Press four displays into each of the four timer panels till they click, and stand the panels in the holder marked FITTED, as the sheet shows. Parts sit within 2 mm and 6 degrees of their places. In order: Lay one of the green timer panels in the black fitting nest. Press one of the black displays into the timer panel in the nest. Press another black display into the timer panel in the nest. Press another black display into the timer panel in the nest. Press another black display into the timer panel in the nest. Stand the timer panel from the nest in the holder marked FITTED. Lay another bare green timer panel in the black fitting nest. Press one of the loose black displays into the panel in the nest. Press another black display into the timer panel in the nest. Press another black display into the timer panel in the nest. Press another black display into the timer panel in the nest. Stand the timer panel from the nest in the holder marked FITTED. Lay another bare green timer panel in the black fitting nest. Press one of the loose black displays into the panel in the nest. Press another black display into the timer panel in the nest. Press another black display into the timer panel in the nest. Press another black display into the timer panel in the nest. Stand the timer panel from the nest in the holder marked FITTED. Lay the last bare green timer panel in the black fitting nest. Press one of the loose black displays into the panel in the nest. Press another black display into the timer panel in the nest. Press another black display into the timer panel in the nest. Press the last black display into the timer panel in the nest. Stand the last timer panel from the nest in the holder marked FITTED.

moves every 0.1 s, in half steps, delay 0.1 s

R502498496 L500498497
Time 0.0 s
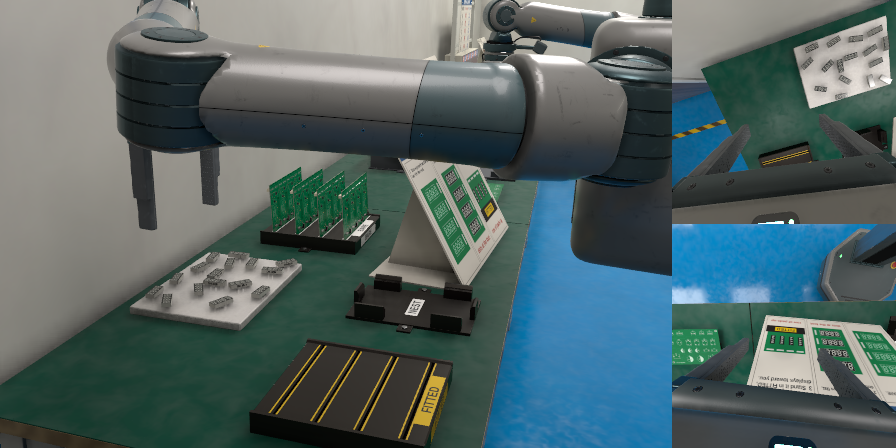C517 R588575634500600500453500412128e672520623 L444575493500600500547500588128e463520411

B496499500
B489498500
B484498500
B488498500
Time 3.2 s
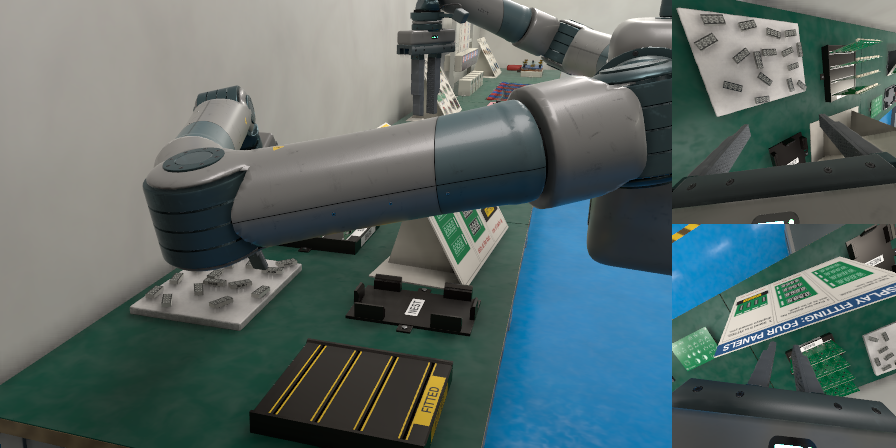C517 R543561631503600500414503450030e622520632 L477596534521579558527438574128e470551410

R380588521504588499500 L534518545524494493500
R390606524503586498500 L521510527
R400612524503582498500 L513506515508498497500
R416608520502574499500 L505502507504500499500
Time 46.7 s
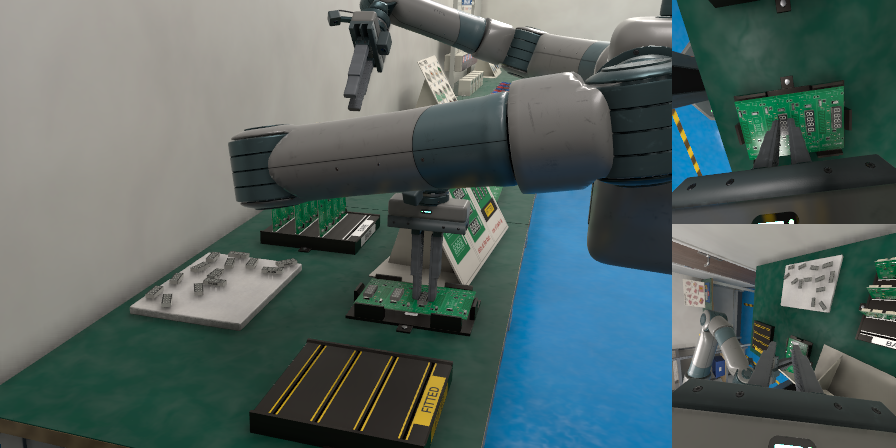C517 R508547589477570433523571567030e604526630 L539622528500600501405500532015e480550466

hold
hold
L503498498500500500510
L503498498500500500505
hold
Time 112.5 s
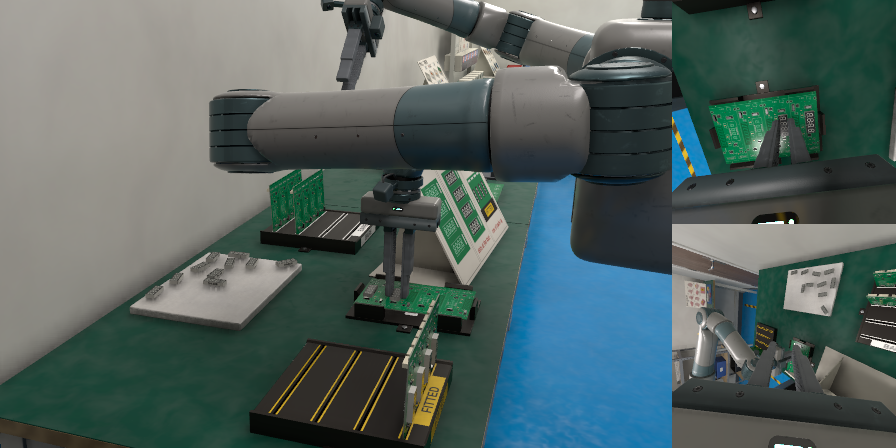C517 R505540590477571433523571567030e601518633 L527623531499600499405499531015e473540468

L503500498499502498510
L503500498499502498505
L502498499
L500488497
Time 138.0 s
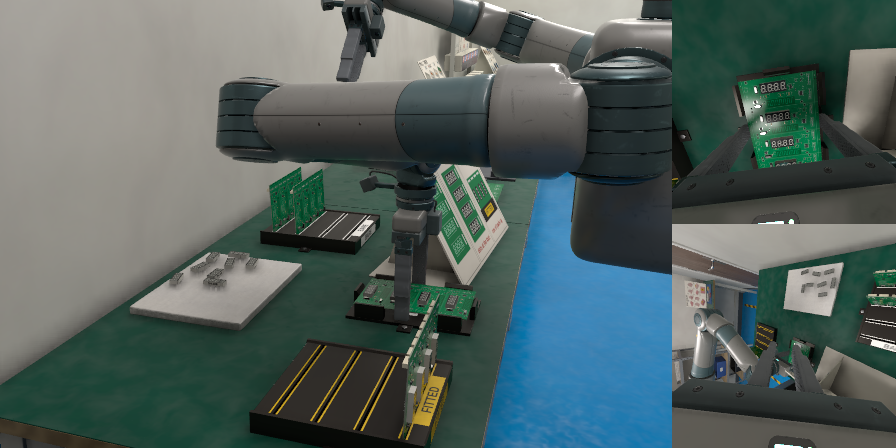C517 R505540590477571433523571567030e601518633 L533627531500600500532500595128e475537473

hold
hold
L500498497500500500472
hold
hold
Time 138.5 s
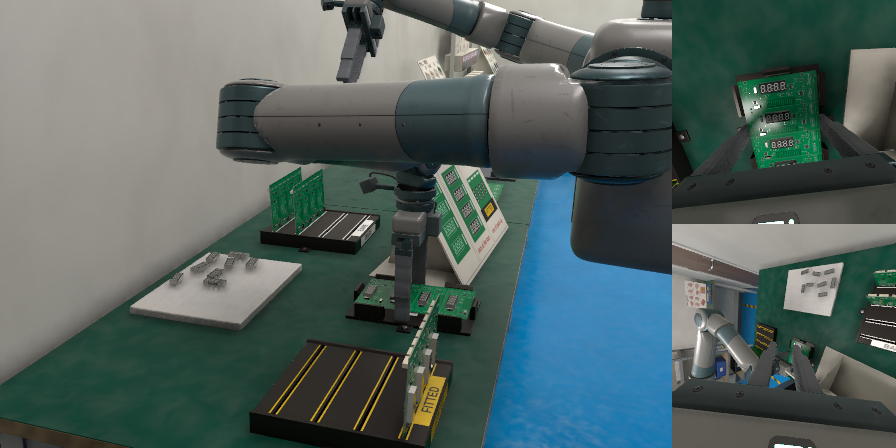C517 R505540590477571433523571567030e601518633 L533627531500600500532500595121e475537473

hold
L500492497
L500480497
R499508488 L493460497e497470495
R495528476 L480436499e490448485
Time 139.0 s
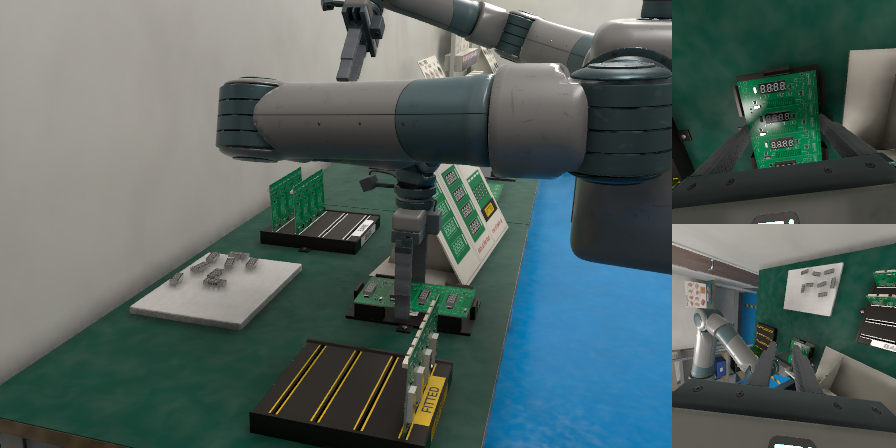C517 R505540590477571433523571567030e601518633 L533624531500600500532500595121e475535473

R490558461 L449420504506500498500
R484590443 L409416510517500493500
R478608430 L375422520534500489500
R475618420 L355432527553500482500
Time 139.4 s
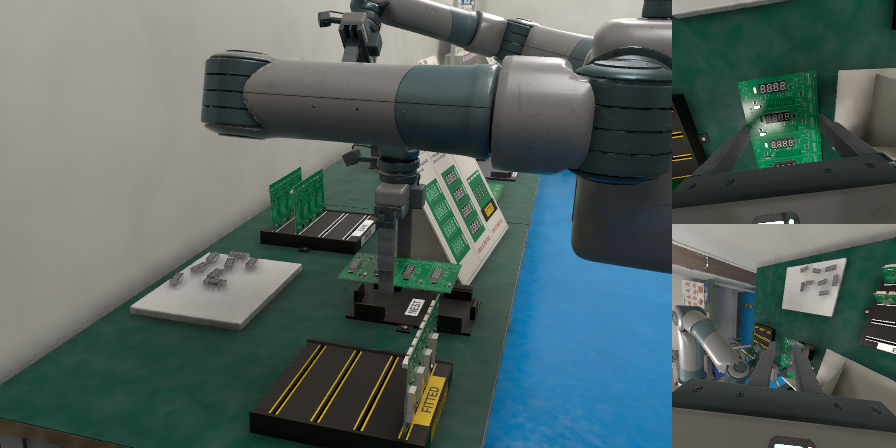C517 R502555581478571433523571567030e600524633 L518610534504599511532488594121e469527460

R476622417 L348446538565500478500
R477622418 L348456551572500476500e472566314
R479616425 L357468562570500478500e489578353
R482600432 L375480566562498481500
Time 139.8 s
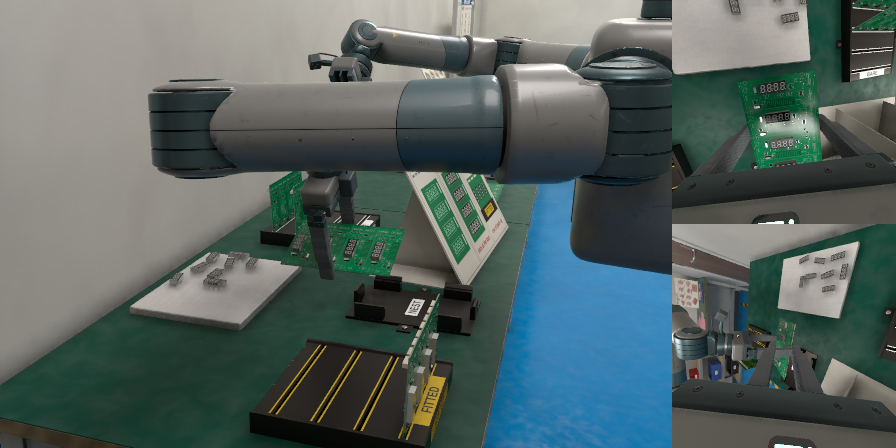C517 R498573569478571433523570567030e596533632 L496604541517588544529453584121e463536430

R485580444 L401490560551498486500
R489556456 L429496548539498490500
R492536469 L455498534527498493500
R496520481 L476500522517498496500
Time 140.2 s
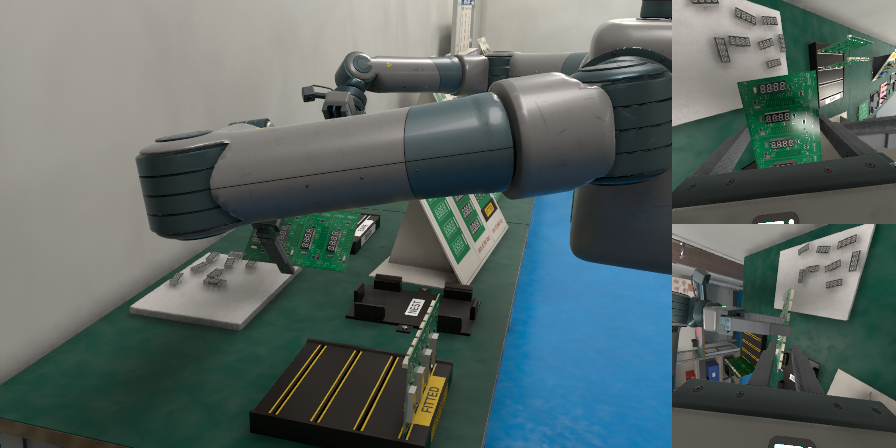C517 R495585561478571433523571567030e592538631 L482603550522574564524432570121e464546422

R499510488 L489500512
L496498505504500499500
hold
hold
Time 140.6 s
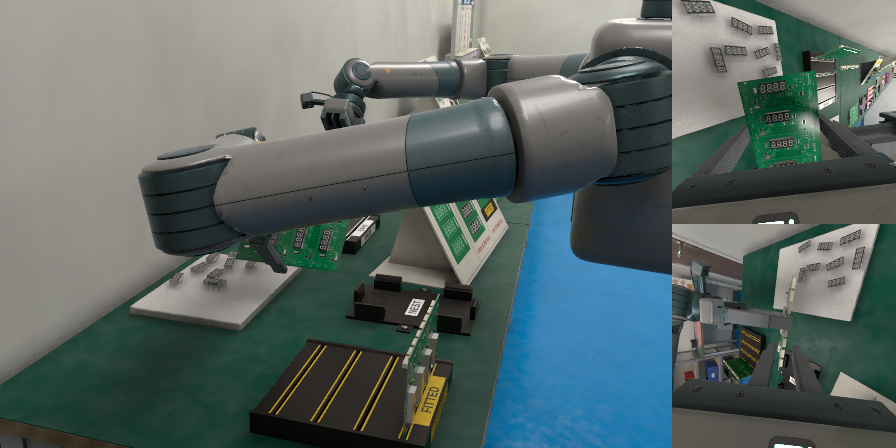C517 R495586560477571433523571567030e592539631 L480603551523571567523429567121e465549421

hold
R497512485
R493524473
R489534464
R489534464498500501500e475516488
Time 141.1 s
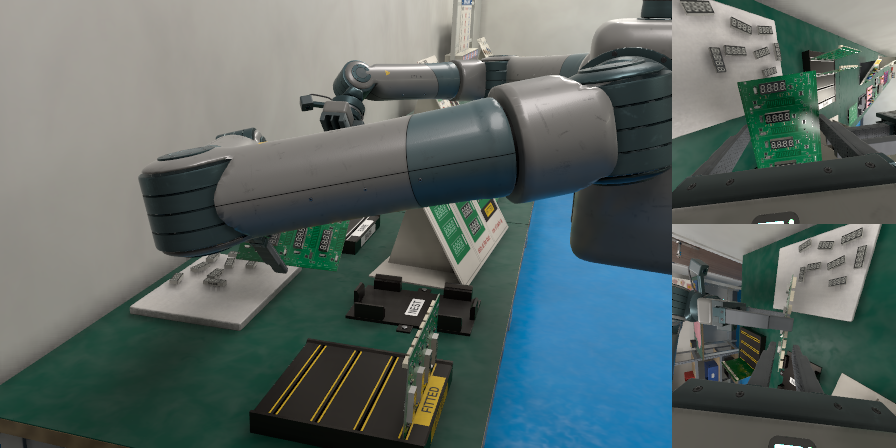C517 R494589558478571433523571567030e590541630 L480603551523571567523429567121e465549421

R492528471
R495518479
R498510487
hold
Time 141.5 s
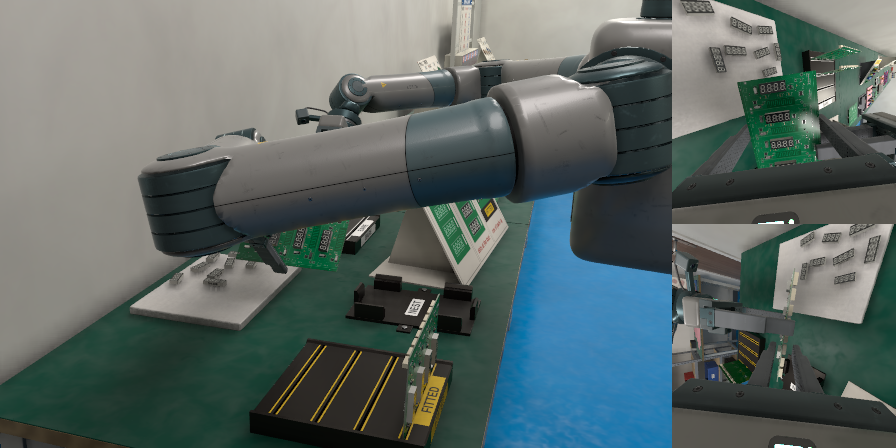C517 R492594553477570432523571566030e588542629 L480603551523571567523429567121e465549421

hold
hold
R502498499500500500470
hold
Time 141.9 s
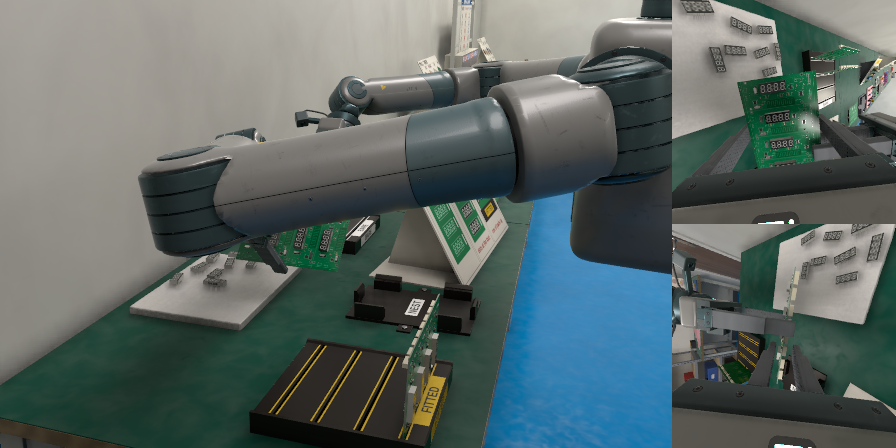C517 R492594553477570432523571566015e587542629 L480603551523571567523429567121e465549421

hold
hold
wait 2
L502498499500500500510
hold
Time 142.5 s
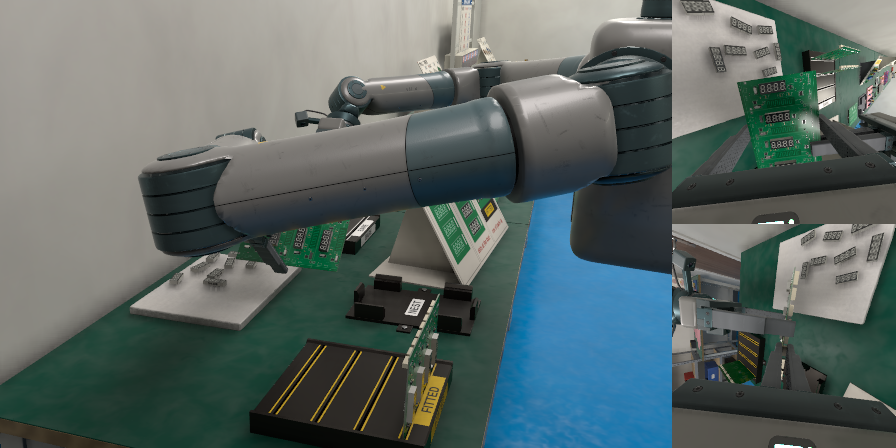C517 R492594553477570433523571566008e587542629 L480603551523571567523429567128e465549421

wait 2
L499490491
L495478479
L487460458
L475448434
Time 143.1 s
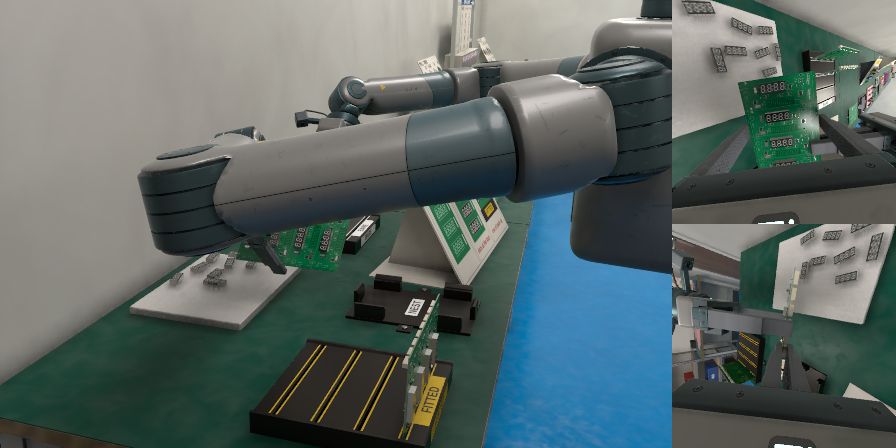C517 R492594553477570432523571566008e587542629 L479600549523571567523430567128e465547419

L463442409
L449446389e511476397
R506496484504494499500 L438458375e516478388
R514494461509482499500 L430468370e524488388
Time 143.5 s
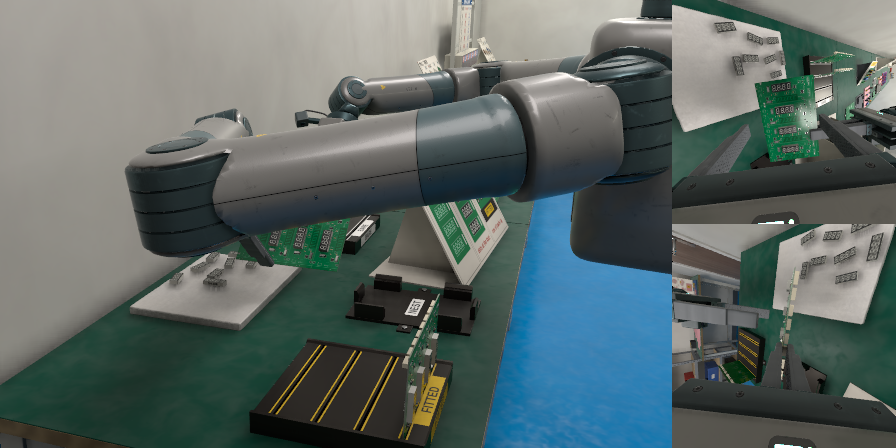C517 R492594553478570433523571567008e587542628 L471592532522571567523429567128e466543402

R526492426518464497500 L432478376e526492398
R538492390527446496500 L441482392
R546490364533434499500 L454488415
R549488355537428501500 L466492438500500500500
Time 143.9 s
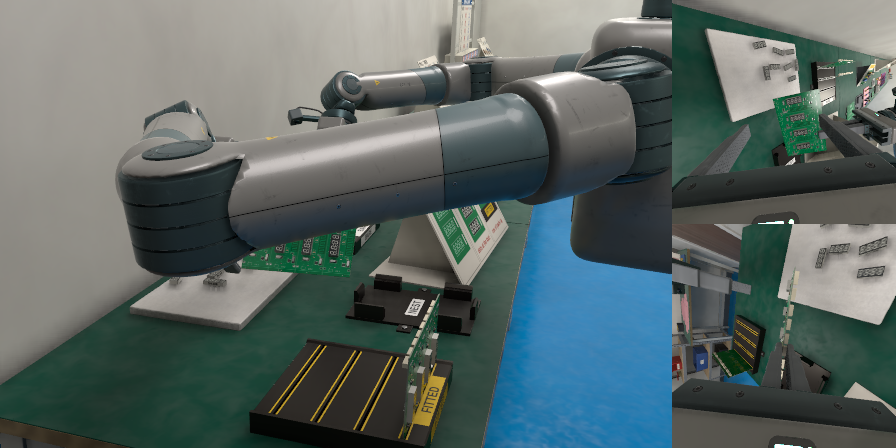C517 R497593537496579439505561579008e573537622 L461589514523571567523429567128e470541387

R548486353538426505500 L480492461
R549488355539424510500
R547486354536424513500
R545486356534424517500e374440359 L502498499
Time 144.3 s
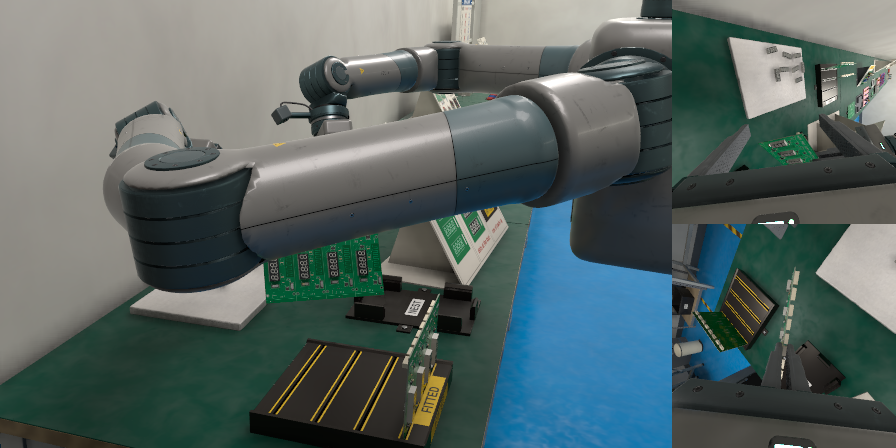C517 R505591513515591461466542584008e550528604 L458588509523571567523429567128e472541383

R539486355531424522500e385438348
R538484353527424525500
R537486354527426528500
R534484351524426530500
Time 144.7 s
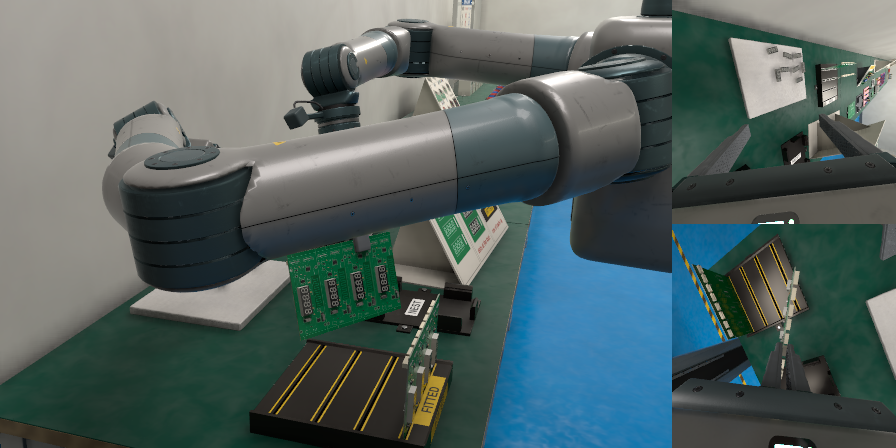C517 R510590491515597482432524570008e531517578 L458588508523571567523429567128e472541383

R531492360519430531500
R527504376512438528500
R522516406508454521500
R517526437
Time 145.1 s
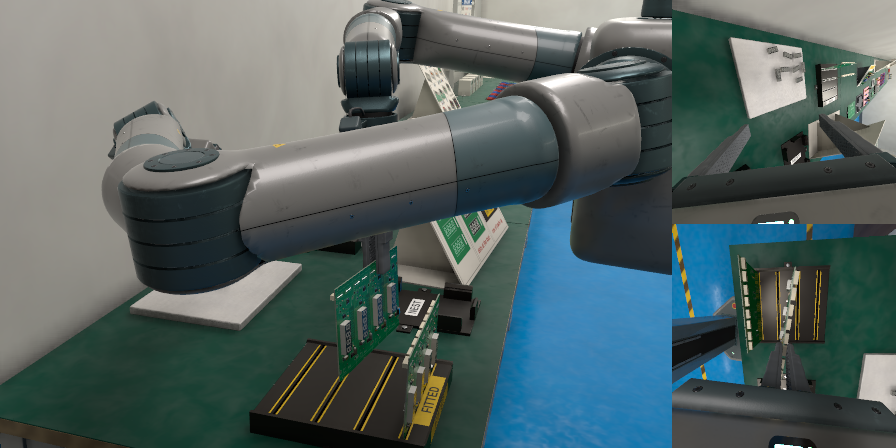C517 R515590467502600498407502537008e523511552 L458588508523571567523429567128e472541383

R512526465499488506500
R506522484
hold
R503506498
